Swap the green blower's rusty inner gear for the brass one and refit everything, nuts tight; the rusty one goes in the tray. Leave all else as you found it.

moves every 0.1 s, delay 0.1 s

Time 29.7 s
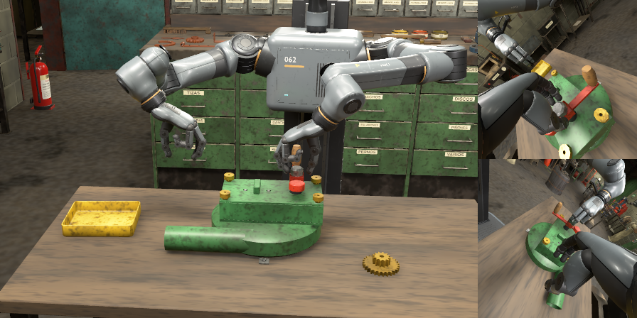C522 R462636599500600500600500493050t517513623i527580625m506580624r487540567e439611681 L534641591500600500588500453037t517480624i526427625m506427625r487460567e622590628

L499500500499553499500e440505493
L499500500499541499500
L499499500499520499500
hold
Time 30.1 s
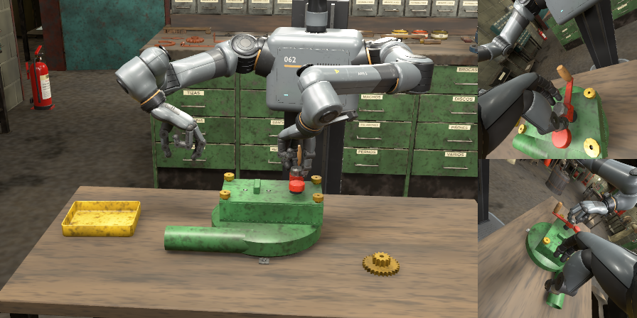C522 R462636599501600500600499493050t517513623i527580625m506580624r487540567e439611681 L534642591499600501541501409037t517480624i526427625m506427625r487460567e604592626

hold
hold
hold
hold
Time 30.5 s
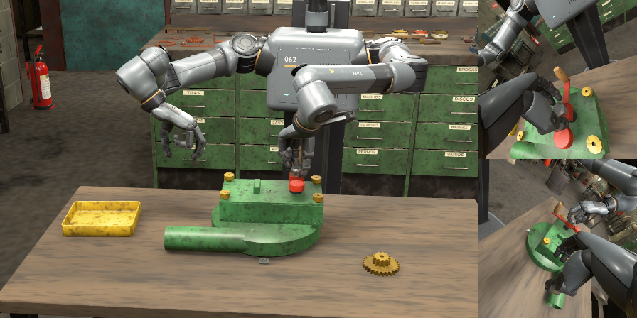C522 R462636599500600500600500493050t517513623i527580625m506580624r487540567e439611681 L534641590500600500540500408037t517480624i526427625m506427625r487460567e604592626

L499500500
hold
hold
hold
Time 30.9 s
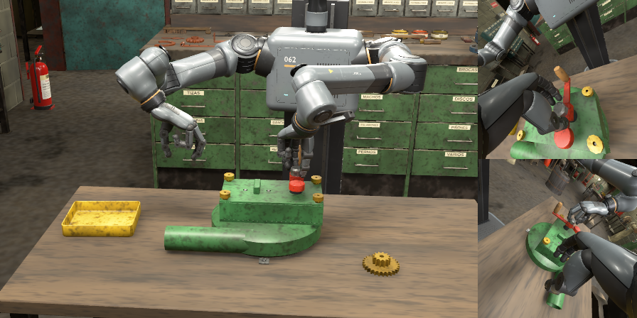C522 R462636599501600500600500493050t517513623i527580625m506580624r487540567e439611681 L534641590500600500540500408037t517480624i526427625m506427625r487460567e604592626

L500500500500499500500t500497500i500503500m500503500e500496500
L500500500500497500500t500495500i500505500m500506500
L500499500500496500500
L500500500500495500500t500496500i500505500m500506500
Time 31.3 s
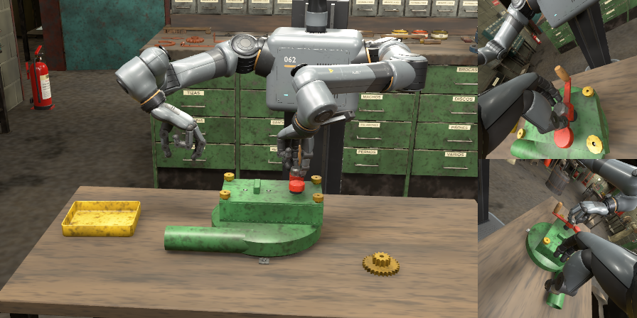C522 R462636599501600500600499493050t517513623i527580625m506580624r487540567e439612681 L534641590500600500543500410029t517476624i526431625m506431625r487460567e604591626

L500500500500490500500t500496500i500499500
L500500500500483500500t500498499i500502499m500502499
L501500500500469500500t501490498i500505499m500504498r500500498
L501500501500455500500t502483495i499509498m500508496r500500497e549490506
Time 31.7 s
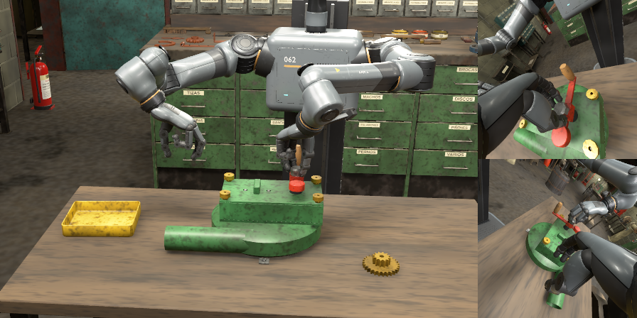C522 R462636599501600500600499493050t517513623i527580625m506580624r487540567e439611681 L533641590501600500566499425026t516475623i525431624m506434624r487460566e613590626

L502500502500447500500t502481495i499510498m500508497
L501499502500447501500i499510497m500508497r500500497e546476515
L501499502500452501500t504482495r500500497
L500500502500456501500e520465516
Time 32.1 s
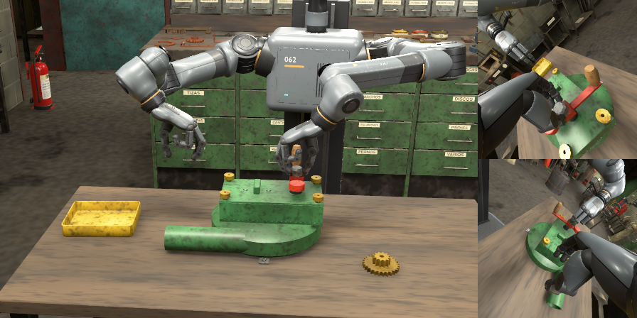C522 R462636599501600500600499493050t517513623i527580625m506580624r487540567e439611681 L534642590501600500600499492023t515473623i525432624m506435624r487460562e632581632

L500500502500459501500r500500497
L500499503500463501500
L499499503500465500500
L498500503500464500500i499511498r500499498e500493503
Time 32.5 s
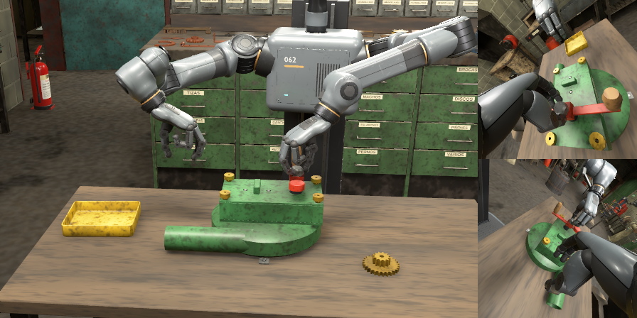C522 R462636599501600500600499493050t517513623i527580625m506580624r487540567e439612681 L534642590501600500588499548023t516473623i525432624m506435624r487460559e634568637

L498500503500460500500
L498499503500456500500
L497500502499452500500t505482495r500499498
L497500502499448500500
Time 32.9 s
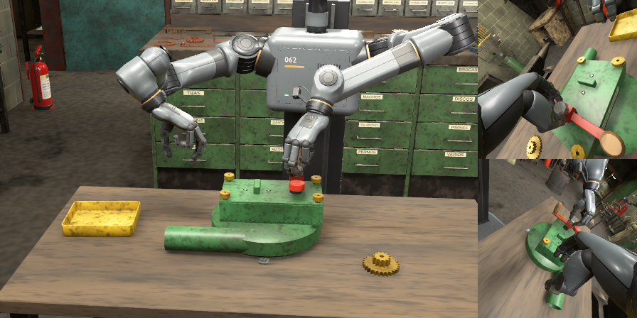C522 R462636599500600500600500493050t517513623i527580625m506580624r487540567e439612681 L534641590500600500540500592023t516473623i525432625m506435624r487459558e630568635

L497500501499447500500e457494491
L497500500500446499500
L497500500500446499500
L497500499500446499500e449505496
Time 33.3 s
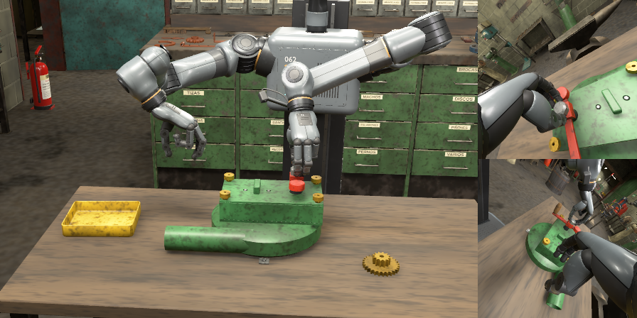C522 R462636599500600500600500493050t517513623i527580625m506580624r487540567e439611681 L534641591499600500462500592023t516473623i525432625m506435624r487458556e611568632

L497500499500446499500
L497500498500446499500e451505504
L498500498500446499500e448493513
L498500498500449499500e448490518
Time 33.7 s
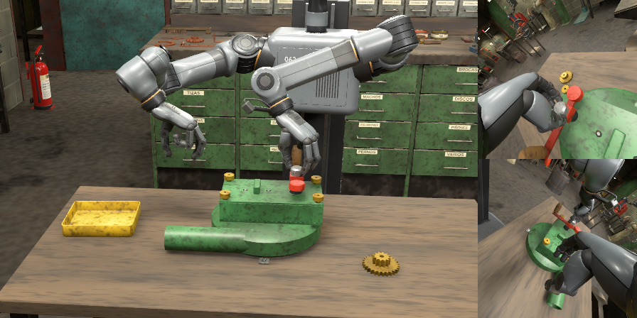C522 R462636599500600500600500493050t517513623i527580625m506580624r487540567e439611681 L533641591500600500407500537023t516473623i525433625m506436624r487458556e590568633

L498500498500467499500e465495514
L499499498500487500500
hold
hold
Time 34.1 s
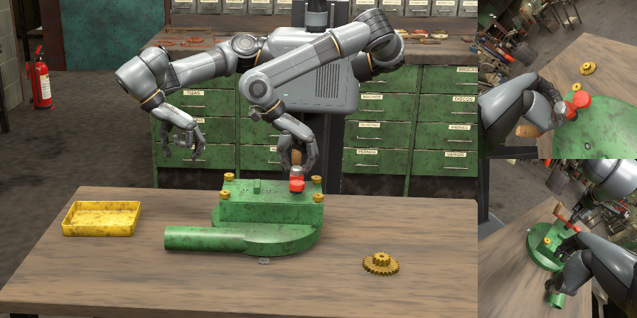C522 R462636599500600500600500493050t517513623i527580625m506580624r487540567e439612681 L533641591500600501400500507023t516473623i525432625m506435624r487458556e582567637

L500500500500500500500
hold
L500500499
Lt504482495i499512497m500506498r500499500
L500500500
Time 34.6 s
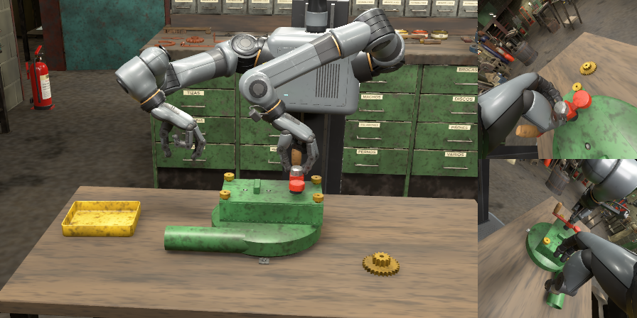C522 R462636599501600500600499493050t517513623i527580625m506580624r487540567e439611681 L533641591500600501400500507023t517473623i525432625m506436624r487458556e582566636

hold
hold
hold
hold
L500500498500503500500t502491498i499506498m500503499
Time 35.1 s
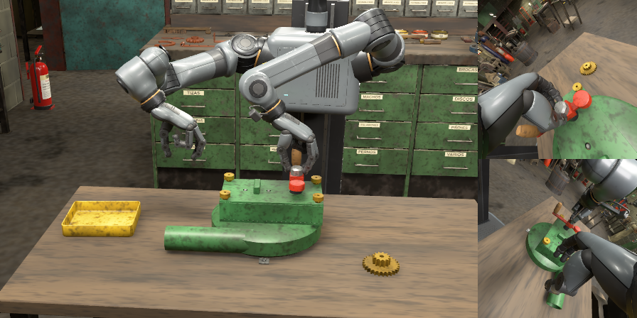C522 R462636599501600500600499493050t517513623i527580625m506580624r487540567e439611681 L533641591500600500400500507023t518473623i525432625m506436624r486457556e582566637

L499500497499507500500t499500500i500501500m500501500e498493504
L499500497499513500500t500501500i500499500m500499500e499486507
L499500497500520500500t500501500i500498500m500498500
L500500498500534500500t501502500i500498500m500498500
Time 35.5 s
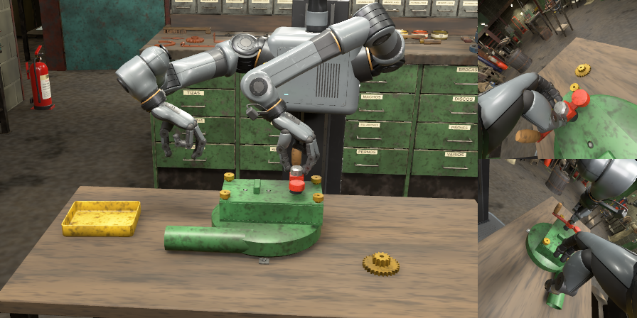C522 R462636599501600500600499493050t517513623i527580625m506580624r487540567e439611681 L533641591500600500403500526027t517475623i526430625m506433625r486457556e583562638

L501501499500547500500t501503500i500497500m500499499
L501500501500552500500t500505500i500497500m500495499r500501504
L500499502500553501500m500494500r500503506
L500499502500553501500t499502500m500496500r500503507
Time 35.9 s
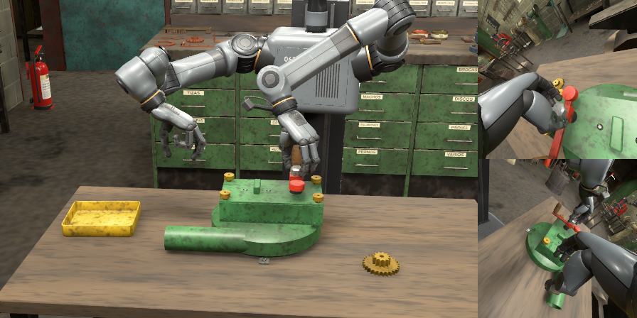C522 R462636599501600500600499493050t517513623i527580625m506580624r487540567e439611681 L533641591500600500447500585035t518479623i526427625m506428624r487459560e599555638

L501500501500553500500r500501505e549496502
L501501500500553500500r500500504
L501500500501552501500e547505503
L502500500501552501500m500500501r500500502
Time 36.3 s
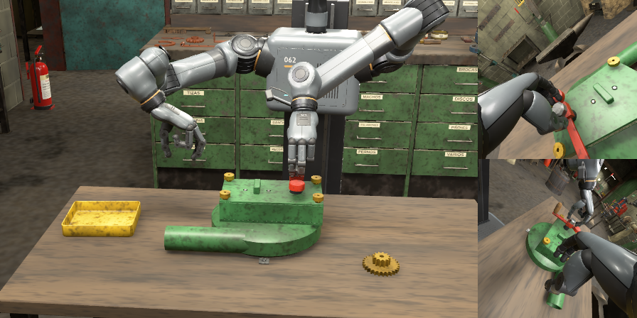C522 R462636599501600500600499493050t517513623i527580625m506580624r487540567e439612681 L533641591501600500524500597037t517480623i526427625m506427624r487460565e619555639

L502500500500552501500e531506504
L502500499500543501500
L500499498500533501500
L500500498500530500500
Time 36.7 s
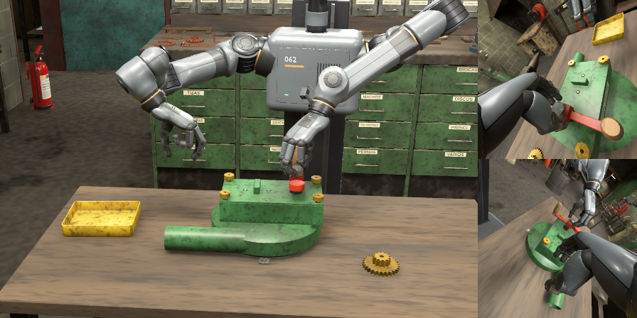C522 R462636599500600500600500493050t517513623i527580625m506580624r487540567e439611681 L533641591500600500579500562037t517480623i526427625m506427625r487460566e628557641

L500500498500530500500e510522491
L500500499500532500500e516541484
L502500499500533500500e514550482
L501500499500536500500e505554482
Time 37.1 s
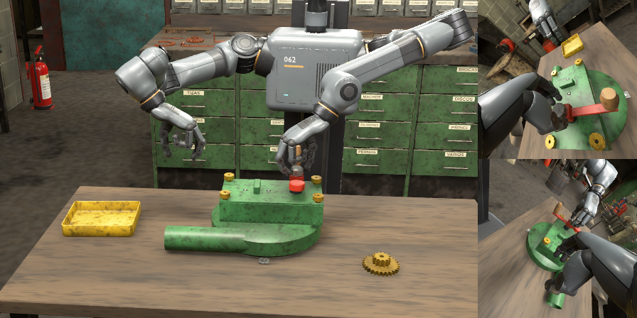C522 R462636599500600500600500493050t517513623i527580625m506580624r487540567e439611681 L533641591500600500598500520037t517480623i526427625m506427625r487460566e633571636

L500500499500544500500e490552482
L500499499500551500500
L499499499500554500500
L498500500500554500500e448516488
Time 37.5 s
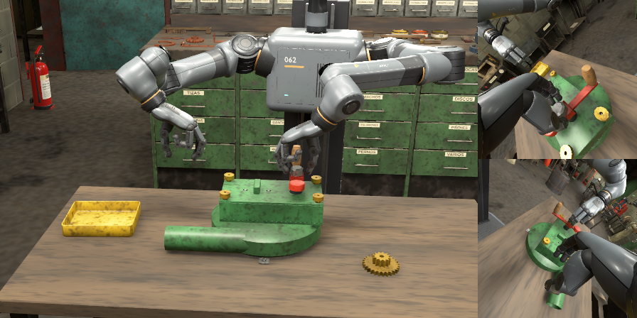C522 R462636599500600500600500493050t517513623i527580625m506580624r487540567e439612681 L534641590500600501587500450037t517480623i526427625m506427625r487460566e623589628

L499500500499554500500
L499499500499547499500e445501498
L499499500500527499500
hold
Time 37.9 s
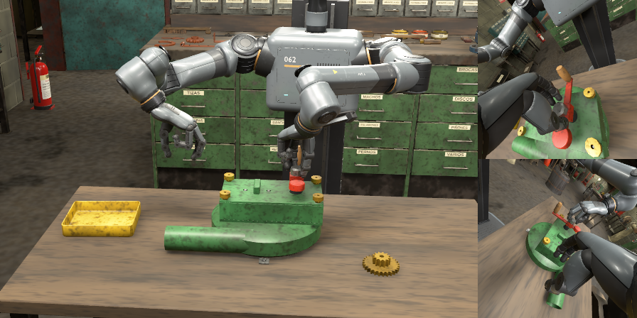C522 R462636599501600500600499493050t517513623i527580625m506580624r487540567e439612681 L533642591499600502540502408037t517480623i526427625m506427625r487460566e604592626

hold
hold
L500500500499500499500
L499500500t500499500i500503500m500502500
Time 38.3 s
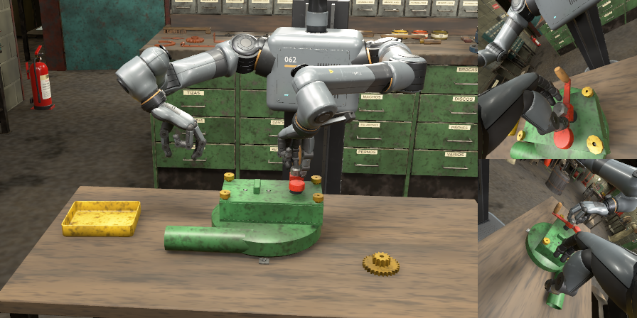C522 R462636599500600500600500493050t517513623i527580625m506580624r487540567e439611681 L534641590500600501540501408037t517480623i526427625m506427625r487460566e603591626

L499500500499499500500t500495500i499506500m500506500
L500500500499497500500i499506500
L501500500500496500500t500496500i499506499m500506499
L501499500500496499500t500496500i500502499
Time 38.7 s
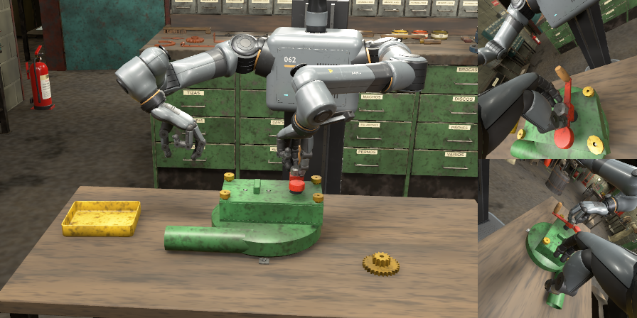C522 R462636599501600500600500493050t517513623i527580625m506580624r487540567e439611681 L534641591500600500543500410027t517476624i525432625m506433625r487460566e604591626

L500499500499492499500t500501500i500502500m500501500e507495499
L499500500499487500500t501493499i500506499m500504499r500500499
L500500500500473500500t501486497i499510498m500507498r500500497
L501500500500457500500t501484496m500507497e545490504
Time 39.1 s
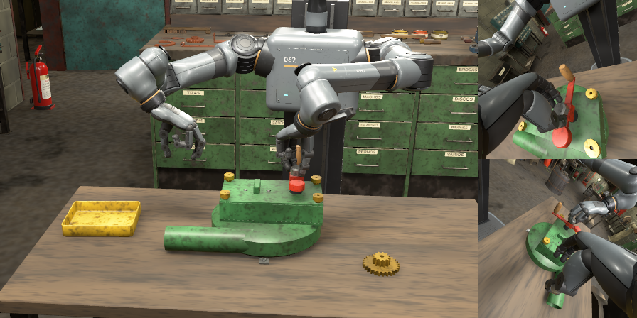C522 R462636599501600500600499493050t517513623i527580625m506580624r487540567e439612681 L533641590502600500563499422024t516475624i525433625m506435624r487460565e611590626

L502499500500449500500t502485496m500505498r500500497
L501499501500447501500t503484495i499510497m500506497r500500497
L501499501500449501500t504483495i499511497m500507497r500500497e538473516
L500499502499452501500r500500497
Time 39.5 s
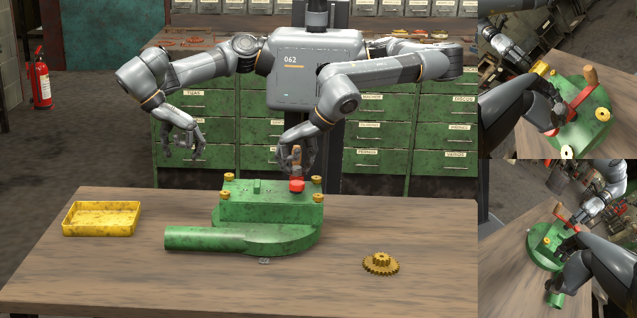C522 R462636599501600500600499493050t517513623i527580625m506580624r487540567e439611681 L533641590502600501599498488023t516473623i525433625m506435624r487460561e630581631

L499499502499457500500r500500497e507452518
L499499502500463501500e491444519
L500499502500467501500t504482495r500499498e484449519
L499499503500469500500e481459517
